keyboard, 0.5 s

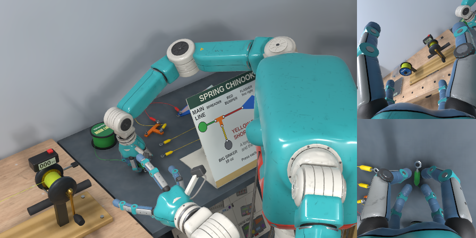R -157 1238 1522, 24 95 19, -97 22 14, 26, tips 0 -20 123, 19 0 123, 0 20 123, -20 0 123. L -89 827 942, -64 7 76, 76 -5 64, 126, tips 0 73 123, 73 0 123, 0 -73 123, -73 0 123. Base. Camera 1258, -1 57 82, 100 3 0

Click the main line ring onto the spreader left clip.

R> d2 f10 w3 middle 0 1 0
